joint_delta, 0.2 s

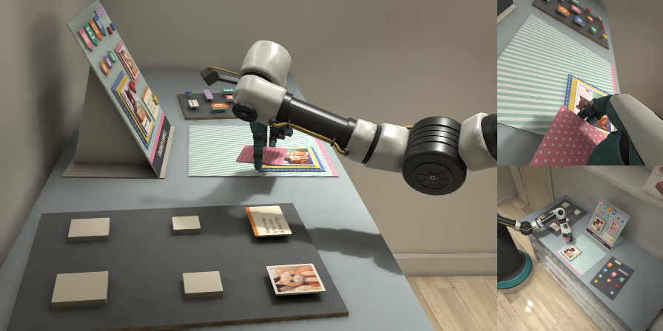R joints 49 33 61 -14 -105 80, 491 -604 63, 0 0 -100, -29 -96 0, 84, tips 15 -3 124, 23 97 126, 6 97 125, -10 42 58, -22 41 53. Torso joints 273. Base. Camera 631 498 506, -9 -92 -39, -100 9 4

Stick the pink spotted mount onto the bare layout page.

R489555475542507523485t500507501i500497501m500496500r500500500l500500500 B500500500
